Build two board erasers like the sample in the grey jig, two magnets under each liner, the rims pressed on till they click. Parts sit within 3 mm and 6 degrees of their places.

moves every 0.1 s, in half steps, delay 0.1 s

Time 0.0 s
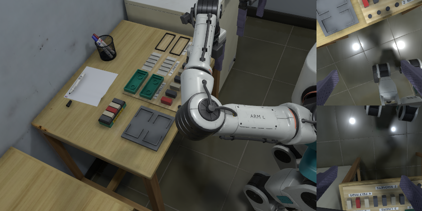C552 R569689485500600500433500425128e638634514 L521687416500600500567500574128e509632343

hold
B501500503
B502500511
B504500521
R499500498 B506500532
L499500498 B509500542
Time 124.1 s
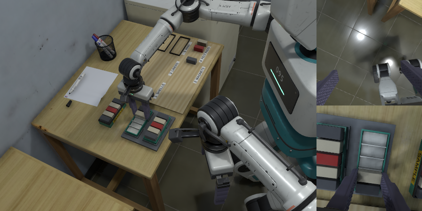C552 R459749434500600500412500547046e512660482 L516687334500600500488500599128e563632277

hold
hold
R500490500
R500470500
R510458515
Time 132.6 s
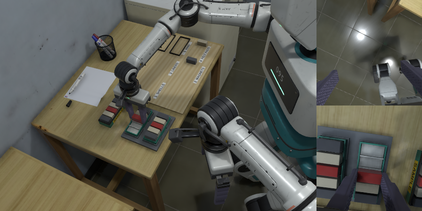C552 R456749428500600500412500547046e510661475 L516687334500600500488500599128e563632277

hold
hold
hold
R500500500500500500508
hold
hold
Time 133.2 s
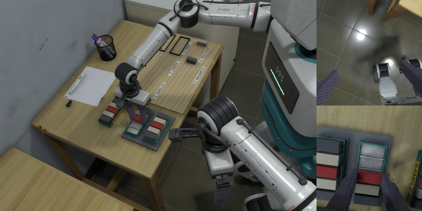C552 R456749428500600500412500547047e510661475 L516687334500600500488500599128e563632277

hold
R500498500
R500480500e502484503
R504462505e503470508
R518460529e514470540
R536470556500500500505e524474570
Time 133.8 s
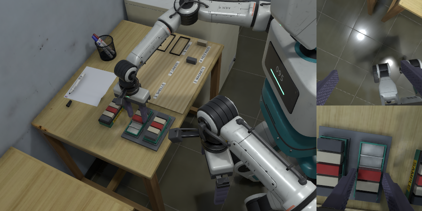C552 R456745429500600500412500547054e511657476 L516687334500600500488500599128e563632277

R548478574
R556486581
R557490582
R557494585
R557496585
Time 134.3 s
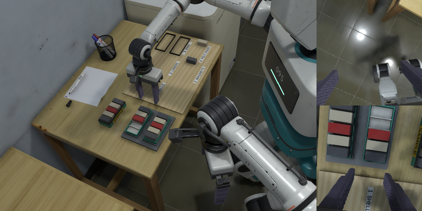C552 R469739448499600500412499547059e521652499 L516687334500600500488500599128e563632277

R555496584
R557496585
R557498585
R557500585
R555500584
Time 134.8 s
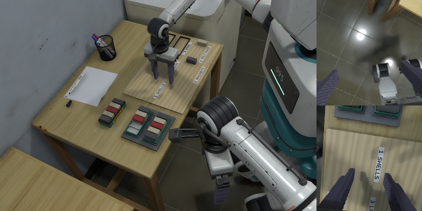C552 R487738474499600500412499547059e546655524 L516687334500600500488500599128e563632277

R555502584
R555502584
R557502585
R557504585
R555506584
